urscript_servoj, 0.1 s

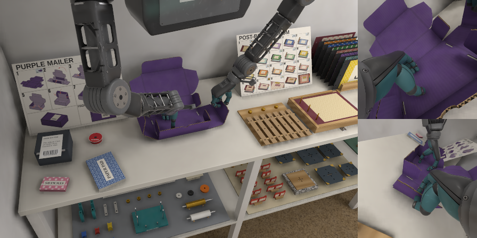R joints 7 66 -90 100 -4 2 16, 95 -252 47, 0 0 -100, 16 99 0, 0, tips 18 35 106, 19 50 107, 7 45 62, -10 43 55. L joints -27 11 -54 84 -60 -41 75, 130 -24 17, -1 -2 -100, -96 27 0, 52, tips 14 -11 124, 20 -78 125, 4 -78 124, -13 -81 122. Torso joints 764. Base. Camera -752 426 908, 66 -36 -66, -46 -89 3
servoj([0.1170, 1.1486, -1.5706, 1.7463, -0.0763, 0.0426, 0.2742]) # right
rq_move(255) # right
set_thumb([0.018, 0.035, 0.106]) # right
set_index([0.019, 0.050, 0.107]) # right
set_middle([0.007, 0.045, 0.062]) # right
set_ring([-0.010, 0.043, 0.055]) # right
servoj([-0.4711, 0.1861, -0.9472, 1.4586, -1.0430, -0.7087, 1.3095]) # left
rq_move(116) # left
set_thumb([0.014, -0.011, 0.124]) # left
set_index([0.020, -0.078, 0.125]) # left
set_middle([0.004, -0.078, 0.124]) # left
set_ring([-0.013, -0.081, 0.122]) # left
set_torso([0.764])
set_base([0.000, 0.000, 0.0000])

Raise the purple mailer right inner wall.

servoj([0.1069, 1.1569, -1.5581, 1.7657, -0.0728, 0.0291, 0.2757]) # right
set_thumb([0.020, 0.051, 0.096]) # right
set_index([0.022, 0.040, 0.101]) # right
set_middle([0.007, 0.044, 0.063]) # right
set_ring([-0.010, 0.043, 0.056]) # right
servoj([-0.4615, 0.1769, -0.9470, 1.4198, -1.0570, -0.6998, 1.3287]) # left
rq_move(118) # left
set_thumb([0.015, -0.016, 0.124]) # left
set_index([0.022, -0.083, 0.126]) # left
set_middle([0.004, -0.082, 0.126]) # left
set_torso([0.763])
set_base([0.000, 0.000, 0.0002])
